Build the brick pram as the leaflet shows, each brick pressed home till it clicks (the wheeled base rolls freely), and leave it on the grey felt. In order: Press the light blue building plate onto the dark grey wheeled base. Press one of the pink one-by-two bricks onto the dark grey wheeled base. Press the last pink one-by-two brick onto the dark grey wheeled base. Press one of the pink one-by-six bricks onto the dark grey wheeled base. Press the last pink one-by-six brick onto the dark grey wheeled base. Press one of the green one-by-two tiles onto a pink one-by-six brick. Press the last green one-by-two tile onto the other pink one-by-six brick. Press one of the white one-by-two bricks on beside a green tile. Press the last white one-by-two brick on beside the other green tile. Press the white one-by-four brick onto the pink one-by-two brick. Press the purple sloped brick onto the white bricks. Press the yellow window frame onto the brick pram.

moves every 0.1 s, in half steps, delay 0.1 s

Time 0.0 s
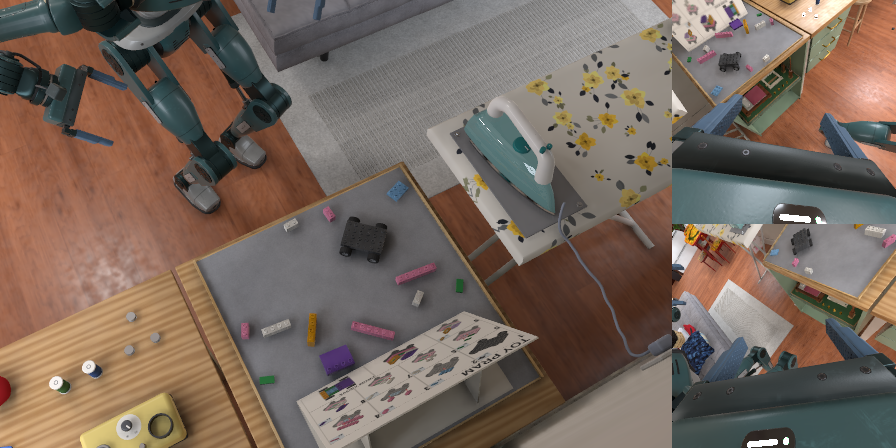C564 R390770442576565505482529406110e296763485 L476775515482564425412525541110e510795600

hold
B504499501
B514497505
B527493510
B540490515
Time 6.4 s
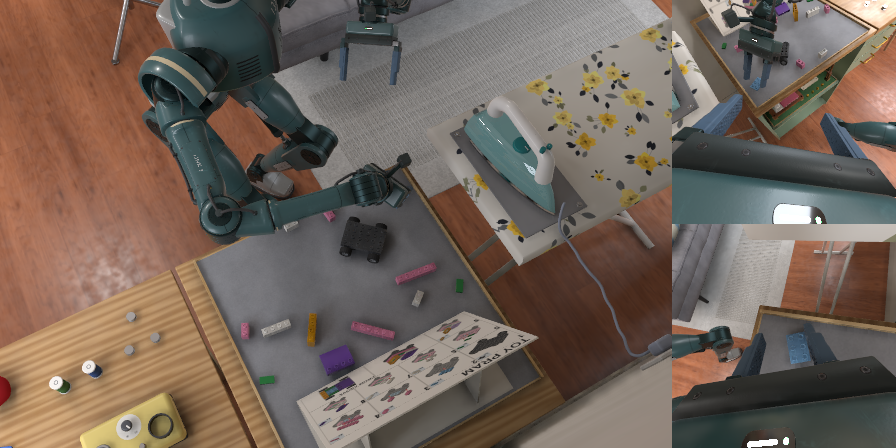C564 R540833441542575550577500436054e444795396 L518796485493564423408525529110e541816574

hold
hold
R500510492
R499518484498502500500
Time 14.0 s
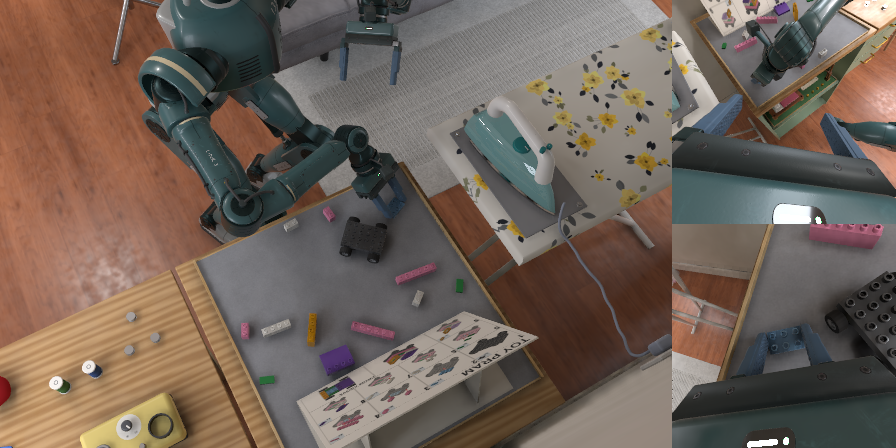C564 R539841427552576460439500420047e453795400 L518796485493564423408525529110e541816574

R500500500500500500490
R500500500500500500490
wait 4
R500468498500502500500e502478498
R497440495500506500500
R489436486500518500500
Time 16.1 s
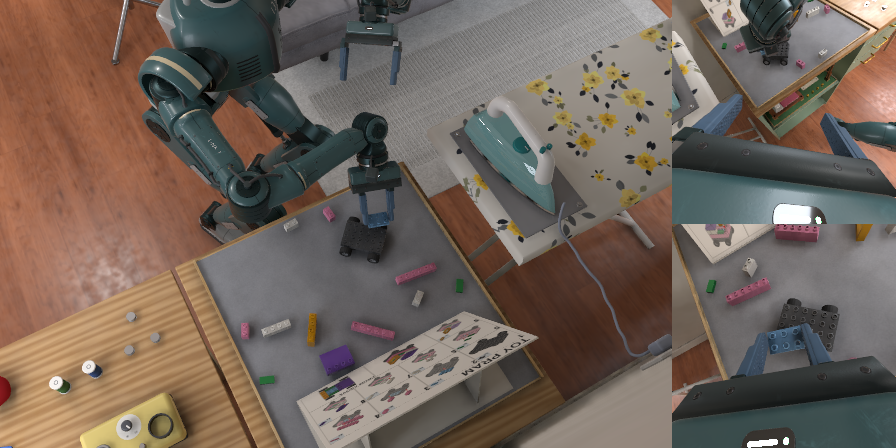C564 R525826410510576436401500485047e458783403 L518796485493564423408525529110e541816574

R479502478500536500500e508480507
R479502480500536500500e510480508
R482506481500534500500e510478510
R485510487500530500500e510482510
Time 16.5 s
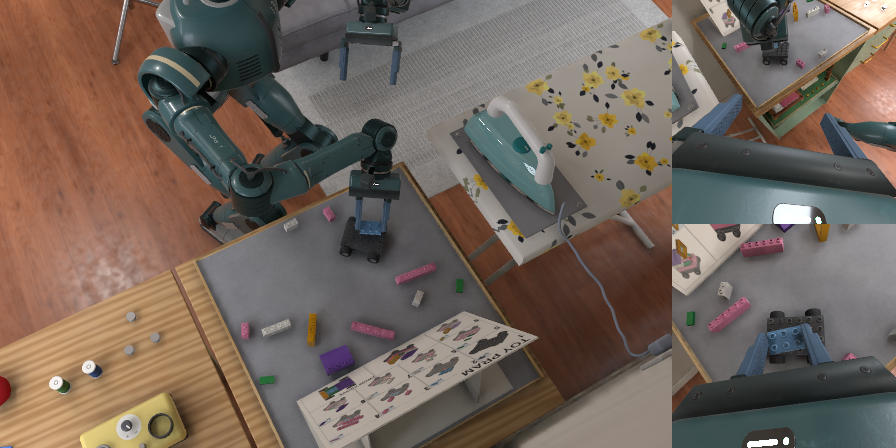C564 R521827406493576435401500512047e460779404 L518796485493564423408525529110e541816574

R491510494500524500500e513486512
R496506499500514500500e510494508
hold
R500502500
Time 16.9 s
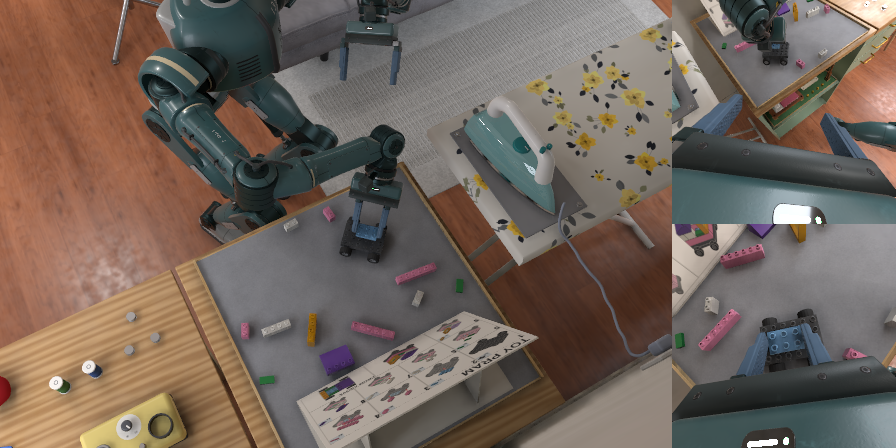C564 R519829404483576437404501526047e462776406 L518796485493564423408525529110e541816574

hold
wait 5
R501508496e502498502
R503516493e500492502
R501512496
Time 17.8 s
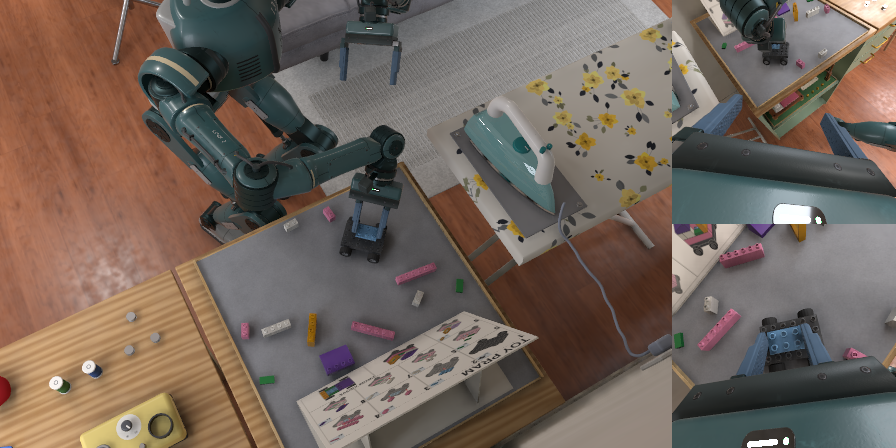C564 R519829404483576437403500526047e462776406 L518796485493564423408524529110e541816574

hold
R500500500
hold
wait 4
Re503490503
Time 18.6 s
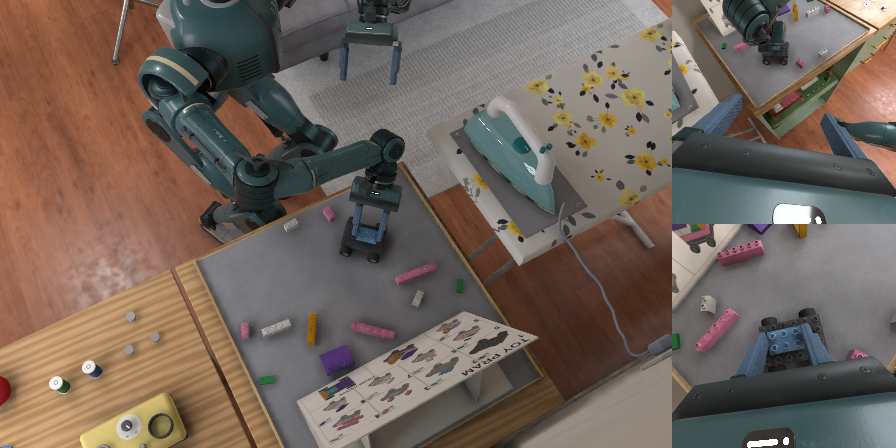C564 R519831403483576437403501526047e462775407 L518796485493564423408525529110e541816574

R502502500
R502504502e503486505
R500508502
R500510500502500500500
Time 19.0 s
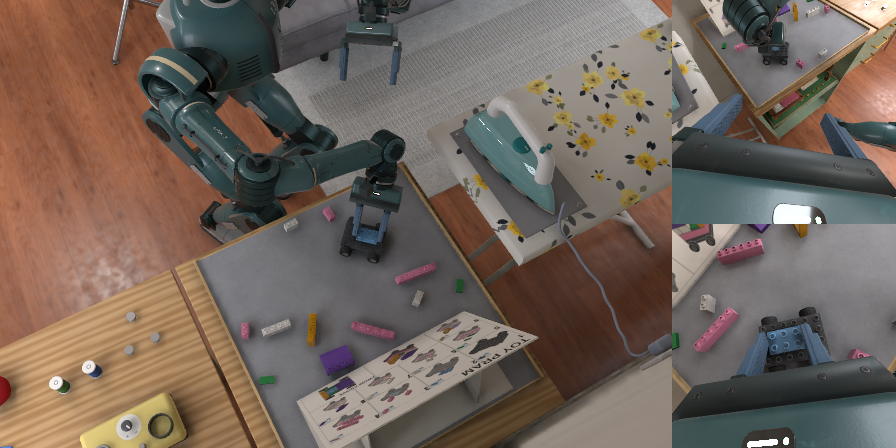C564 R520832403483576437403501526047e463773407 L518796485493564423408525529110e541816574

R498516500
R498520498
R498528498
R498534498504500501500
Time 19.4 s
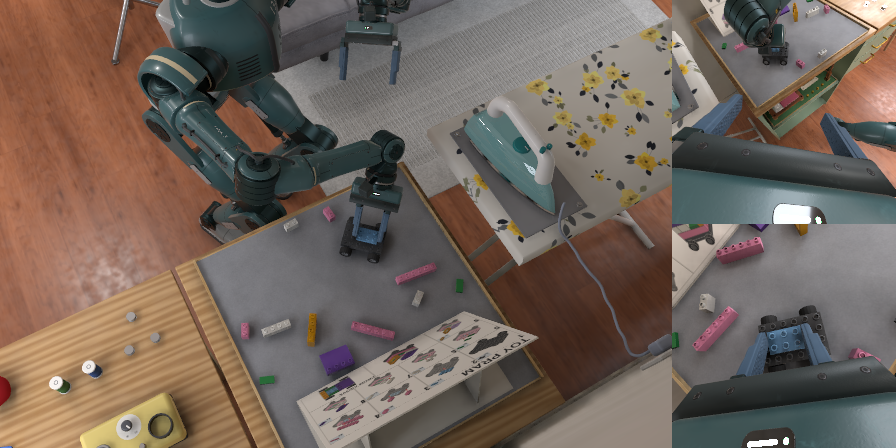C564 R520833404484576437403501526047e463773408 L518796485493564423408525529110e541816574

hold
hold
R498526498
hold
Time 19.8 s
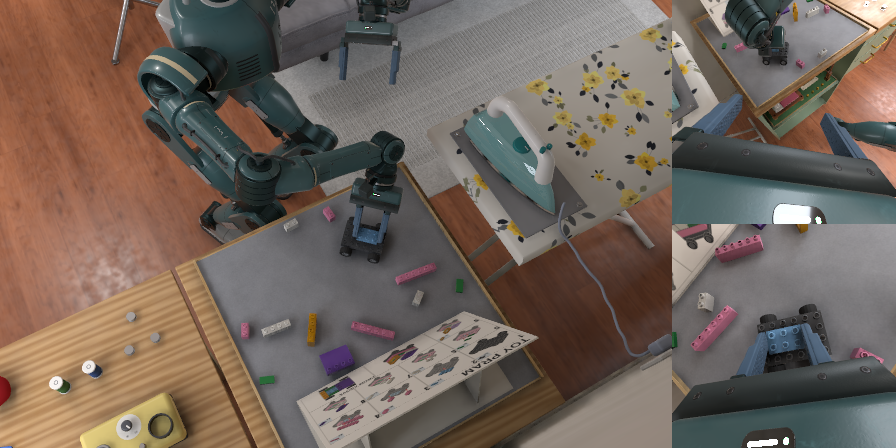C564 R520833404484576437404502526047e463774408 L518796485493564423408525529110e541816574

hold
R496524499
R496514499
R498504498
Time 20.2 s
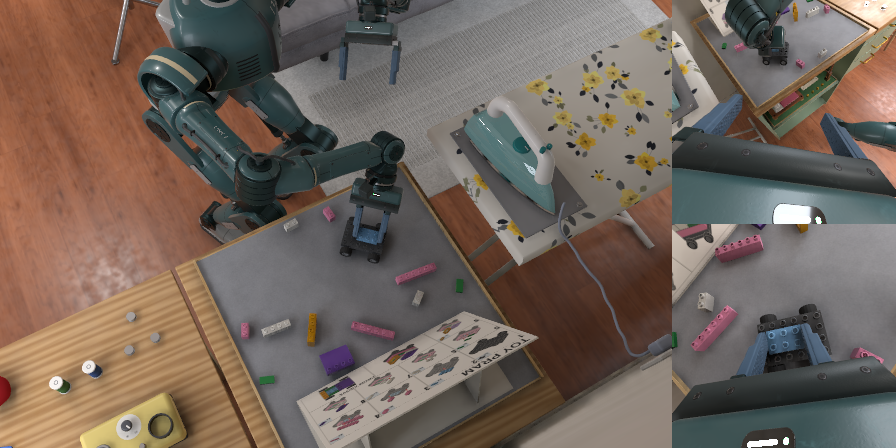C564 R520833404484576437404502526047e463774408 L518796485493564423408525529110e541816574

R498502498
R500500498502500502510
R500500500
hold
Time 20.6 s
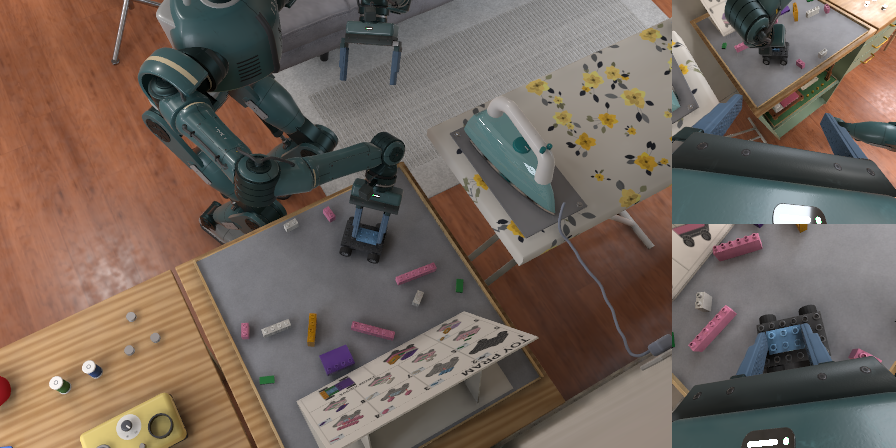C564 R520833403483577438403500526052e463774407 L518796485493564423408525529110e541816574

hold
hold
R500496500
R500492500
hold
